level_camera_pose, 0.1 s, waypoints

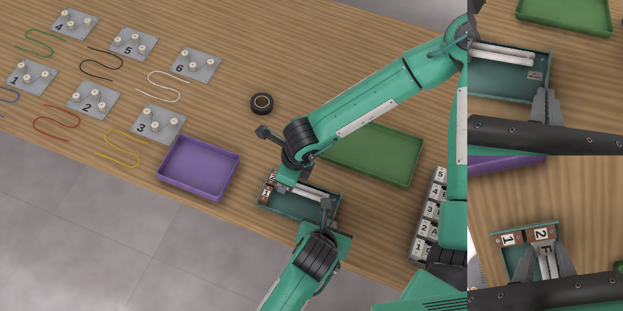R 97 1201 666, -13 99 6, 40 0 92, 31. L 196 1206 554, 28 70 65, 92 0 -40, 2. Camera 1229, -2 85 53, 100 2 0
R524800417487599506540500592031 L549802388528570565592500460002

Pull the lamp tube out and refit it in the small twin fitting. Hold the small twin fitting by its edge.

R524800417486599506539500592001 L548802388529570565591500459000
